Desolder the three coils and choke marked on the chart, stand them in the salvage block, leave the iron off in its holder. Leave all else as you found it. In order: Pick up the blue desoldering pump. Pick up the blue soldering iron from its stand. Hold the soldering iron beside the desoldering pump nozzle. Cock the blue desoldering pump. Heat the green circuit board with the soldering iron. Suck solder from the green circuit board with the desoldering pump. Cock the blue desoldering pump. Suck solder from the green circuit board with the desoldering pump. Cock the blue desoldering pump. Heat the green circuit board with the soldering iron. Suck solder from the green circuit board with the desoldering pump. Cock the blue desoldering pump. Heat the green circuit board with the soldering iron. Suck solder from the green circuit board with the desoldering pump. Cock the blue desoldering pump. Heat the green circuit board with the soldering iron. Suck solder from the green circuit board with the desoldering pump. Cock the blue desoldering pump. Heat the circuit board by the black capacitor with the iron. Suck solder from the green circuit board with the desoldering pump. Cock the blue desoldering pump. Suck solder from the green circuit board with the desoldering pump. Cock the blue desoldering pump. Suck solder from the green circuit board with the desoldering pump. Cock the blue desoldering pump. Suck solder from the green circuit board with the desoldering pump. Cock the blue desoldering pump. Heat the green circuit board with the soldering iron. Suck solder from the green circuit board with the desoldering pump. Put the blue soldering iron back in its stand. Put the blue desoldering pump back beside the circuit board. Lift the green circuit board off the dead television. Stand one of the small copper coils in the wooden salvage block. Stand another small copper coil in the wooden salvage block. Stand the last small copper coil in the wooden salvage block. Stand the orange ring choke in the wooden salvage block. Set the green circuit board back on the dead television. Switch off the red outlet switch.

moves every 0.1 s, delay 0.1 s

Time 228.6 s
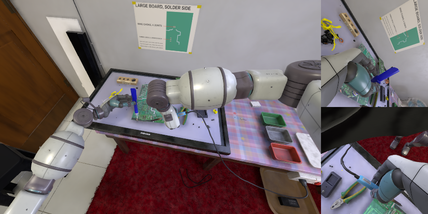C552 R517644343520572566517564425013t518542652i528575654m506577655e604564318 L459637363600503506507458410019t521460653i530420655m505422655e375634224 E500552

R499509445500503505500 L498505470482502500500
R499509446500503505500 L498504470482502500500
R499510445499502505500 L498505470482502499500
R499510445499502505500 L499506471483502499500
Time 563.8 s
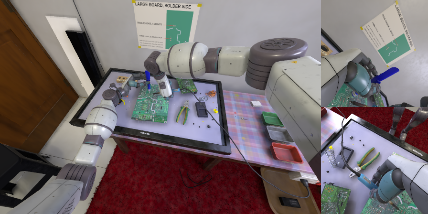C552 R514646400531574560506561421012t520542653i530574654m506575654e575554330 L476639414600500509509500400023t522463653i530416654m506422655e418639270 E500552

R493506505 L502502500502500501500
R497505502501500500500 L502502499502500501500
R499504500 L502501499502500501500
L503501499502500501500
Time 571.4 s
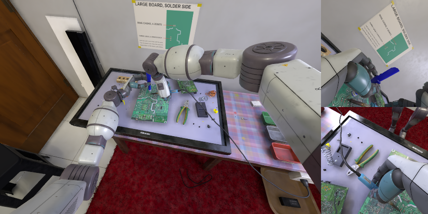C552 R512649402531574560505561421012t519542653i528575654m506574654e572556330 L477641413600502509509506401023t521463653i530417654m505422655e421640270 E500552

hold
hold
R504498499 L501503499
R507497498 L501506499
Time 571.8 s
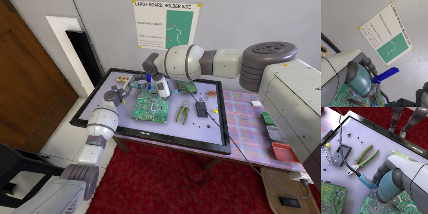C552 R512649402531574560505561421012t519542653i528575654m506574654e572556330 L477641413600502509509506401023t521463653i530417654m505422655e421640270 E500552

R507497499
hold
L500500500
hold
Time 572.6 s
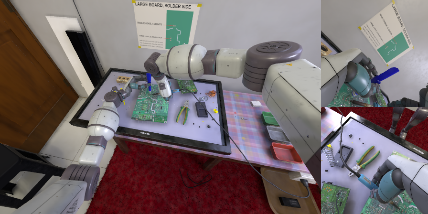C552 R514648401531574560505561421012t519542653i528574654m506575654e574555330 L477643413600502509509506401022t522462653i530417654m505423654e422640270 E500552

Lt501486496i500508498m501507497
Lm500507497
hold
L500500500
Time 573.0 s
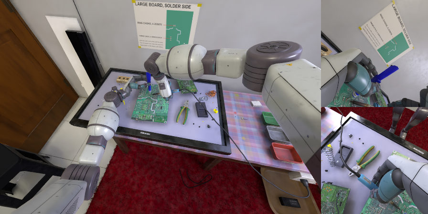C552 R514648401531574560505561421012t519542653i528574654m506575654e574555330 L477643413600502509509506401019t522461653i530419653m506423654e422640270 E500552

R502497499 L500496500
R505493498e506492500 L500489500
R509489497e511489499 L500483500
R509487497 L500481500
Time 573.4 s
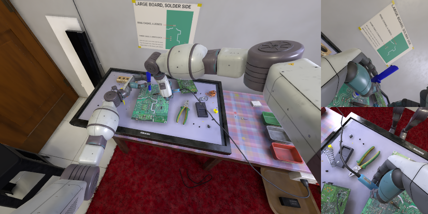C552 R516647401531574560505561421012t518542652i528574654m506575654e577553330 L477640413600502509509506401019t522461653i530419653m506423654e420640269 E500552

R508489497 L500485500
R504494499500500500500 L501492500
hold
L500500500
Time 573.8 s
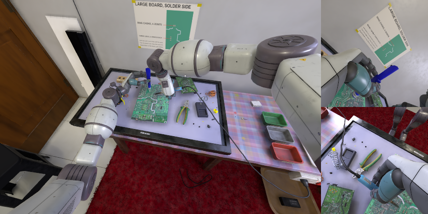C552 R518643400531574560505562421012t518542652i528574654m506575655e579551329 L477635414600502509509506401019t522461653i530419653m506423654e419639270 E500552

hold
R502498498 L498499498t499487496
R514488489 L492495489498500500500
R526478478 L485492478496500500500
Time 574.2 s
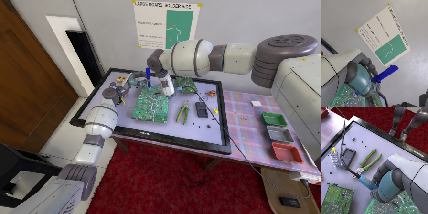C552 R519643399531574560506561421012t518542652i528574654m506576655e582550329 L476635413600502509509505401019t522461653i530419653m506423654e418640268 E500552

R524480463501500501500e543484488 L482493466492501500500e462504469
R512491452501500502500e537491488 L486496459489501500500e457502464
R500502445500500503500e529498489 L488501456486501499500e454498461
R496506444500500503500e524502490 L490503455484501499500e455495462
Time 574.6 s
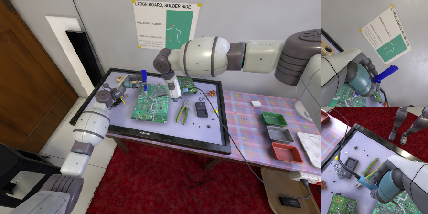C552 R526637384530573561505563422012t517542652i528573654m506576655e597546324 L470633400600503509509493401019t522461653i530419653m506423654e401640254 E500552

R494508442500500503500t505529489m500490496e520505490 L490504454483502499500e456492464
R494508442500500503500e518507491 L491504453483502499500e458489465
R494507442500500504500e516507491 L491504453483502499500
R494508442499500504500e514508492 L490504453483502499500
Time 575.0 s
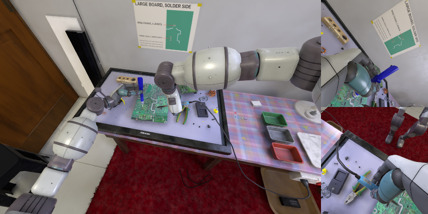C552 R523640361526574562502564423012t517542652i528573654m506576655e605548320 L466635381600504507508470405019t522461653i530419653m506423654e384636239 E500552

R494508441499500503500e511510493 L490504454483502499500
R494508442500500503500e509511494 L490504454483502499500
R494508442500500503500e508513494 L490503454483502499500
R494509442500500504500e505514495 L490504454483503499500
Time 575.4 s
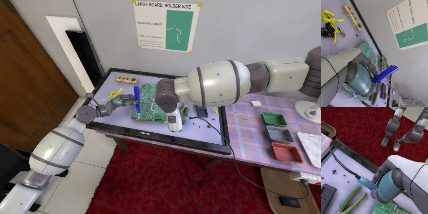C552 R521644338523575563499564423012t517542652i528573654m506576655e608552318 L462636362600504505506448415019t522461653i530419653m506423654e370629226 E500552

R494507442500500504500e502513496 L492505455483503499500
R494507442500500503500 L493507457483502499500
R493508442500500503500 L496510460484502500500t498488497m501508497
R492510444500500503500 L499513463484502500500
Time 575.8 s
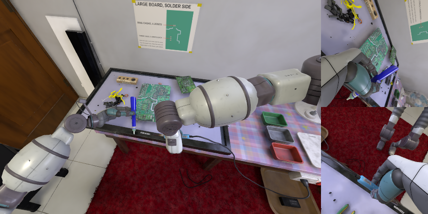C552 R518647314519575563496565424012t517542652i528573654m506576655e608559317 L459639344600503503504430429019t522461653i530419653m506423654e359620216 E500552

R489515450500500504500t506529489 L503517467483502499500
R484521457500500503500 L507520470483502499500
R476531466500500503500 L510524473483502499500
R470537473500500503500 L512525476483502500500
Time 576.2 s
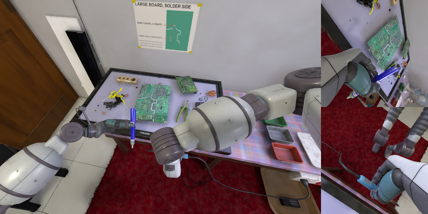C552 R513654295516575564493565425012t518541653i528574654m506576655e601572317 L461646330600503501502415447019t521461653i530420653m506423654e356617212 E500552

R468542477500500504500e466538500 L512526477483502500500
R468542478500499504500 L513526477483502500500
R468543478500499504500 L514527476483502499500
R468543479500499503500 L514526476484502500500
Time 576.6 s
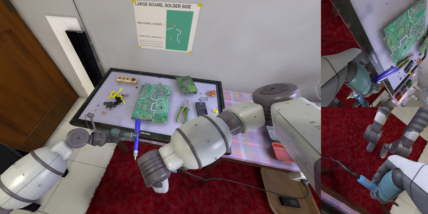C552 R501669287513576564491565425012t518542653i528574654m506576655e590584317 L466655321600502499501406466019t521461653i530420653m506423654e356617212 E500552

R472544483500500503500 L515525479486501500500
R478545488 L516524482489501500500
R485546494500499502500 L517523486492501500500t500486496m500508497
R490544500 L517521490495501500500
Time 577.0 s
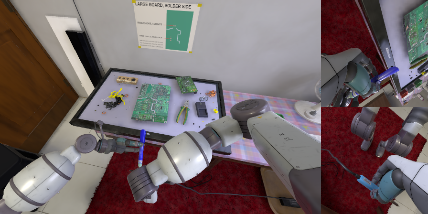C552 R490687280511576564489565425012t518542653i528574654m506576655e579599313 L472665313600500497499401485019t521461653i530420653m506423654e359620212 E500552

R496529511t507529489 L517520492
R499511520500500501500e502494503 L516519494
R501500527 L511517497500500501500
R501500528 L506515499
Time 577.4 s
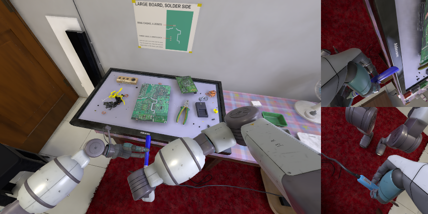C552 R487699284510576565489565425012t518541653i528574654m506576655e576601311 L479674309600499496499401490019t521461653i530420653m506423654e365626212 E500552

R501500520 L502509500
L501504500
hold
hold
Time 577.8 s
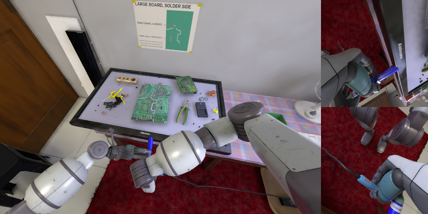C552 R488699291510576564489565425012t518541653i528574654m506575655e578600312 L480678309600500496500401490019t521461653i530420653m506423654e366627212 E500552

R500500500
hold
R500500504 L499501501499500500500
R500500512 L499502503498499499500
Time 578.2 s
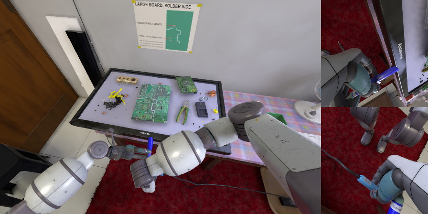C552 R488699291510576564489565425012t518541653i528574654m506575655e578599312 L480678309600500496500401490019t521461653i530420653m506423654e366627212 E500552

R500500518 L499502505497499499500
R501500519 L500501506497499499500
R501500515 L500500507498499499500
R500500513 L500500507
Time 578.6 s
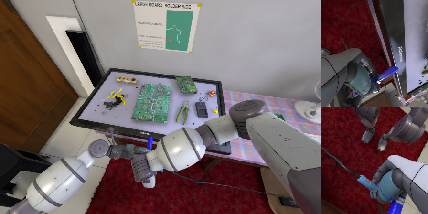C552 R488699298510576564489565425012t518541653i528574654m506575655e579597313 L480678311600499497499400494019t521461653i530420653m506423654e367628213 E500552

R500500513 L500500508
R500500516 L500499511
R501500519 L500499514
R501500521 L500498516
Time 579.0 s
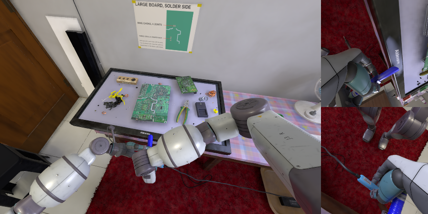C552 R488699302509575565489566426012t518541653i528574654m506575655e579596314 L480678314600498498498400494019t521461653i530420653m506423654e368629215 E500552

R501500522 L500498516
R501501522 L500499515
R501501520e501492505 L500499513
R501502519e501492505 L500499511
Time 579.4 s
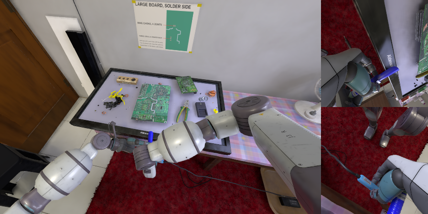C552 R488699309509574567489567427012t518541653i528574654m506575655e579594316 L480678321600498498498400494019t521460653i530419654m506422654e371630221 E500552

R501502516 L500499507
R501501514t506530488i501483493m501489495 L500499504
hold
hold
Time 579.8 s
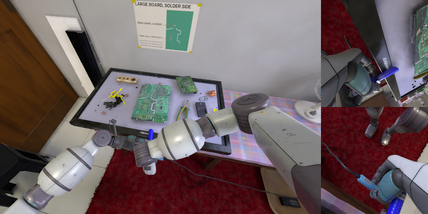C552 R488698311509573568489568428012t519541653i529574654m506575654e579593316 L480678323600499498498400494019t521460653i530419654m506422654e371631222 E500552

hold
hold
hold
L500500501498500500500t500491498i500505499m500508497
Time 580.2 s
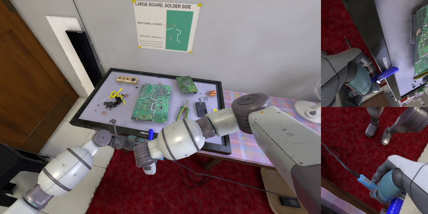C552 R488698312509573568490569428012t519542653i530574654m506575654e579593316 L480678323600499498498400494019t521460653i530419654m506422654e371631222 E500552

L499501501497500501500t500497499i500502500m500503499
L499501501496500501500t500501500i500499500m500499500
L499502501496500501500
hold
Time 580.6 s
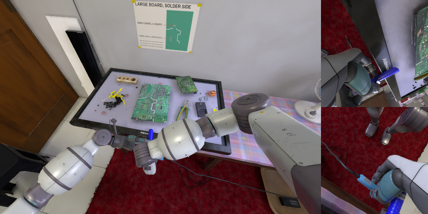C552 R488698312509573568490569428012t519542653i530574654m506575654e579593316 L480678323600499498499400498023t521462653i530416654m506421655e371630224 E500552

Lt501500500i500500499m500499500
Lt501501500i500499500m500498500
Li500499500
Lt500501499
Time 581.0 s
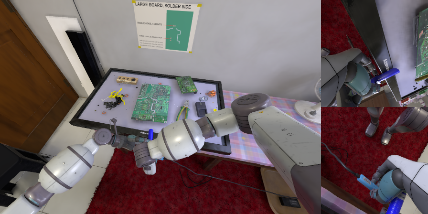C552 R488698312509572568490569428012t519542653i530574654m506575654e579593316 L480678323600500498500400499026t521464653i530415654m506419655e371630224 E500552

hold
Li500501500
L501501501i500502500
Lt500502501m500499500
